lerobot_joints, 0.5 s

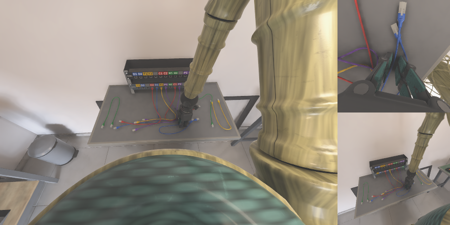R joints 135 -3 12 133 -56 -5 148, 511 -111 20, 0 4 -100, -99 -14 -1, 19. Torso joints 734. Base. Head -3 54. Camera 123 -4 673, 59 -3 -81, -5 -100 0
{"j1.pos": 135.4, "j2.pos": -3.3, "j3.pos": 12.2, "j4.pos": 132.6, "j5.pos": -55.7, "j6.pos": -4.5, "j7.pos": 148.4, "grip.pos": 17, "t1.pos": 733.8, "forward.pos": 0.0, "left.pos": 0.0, "turn_left.pos": 0.0, "pan.pos": -2.8, "tilt.pos": 53.9}

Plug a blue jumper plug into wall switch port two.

{"j1.pos": 135.8, "j2.pos": -5.1, "j3.pos": 11.0, "j4.pos": 132.7, "j5.pos": -56.0, "j6.pos": -4.5, "j7.pos": 147.6, "grip.pos": 17, "t1.pos": 733.8, "forward.pos": 0.0, "left.pos": 0.0, "turn_left.pos": 0.0, "pan.pos": -2.7, "tilt.pos": 53.8}
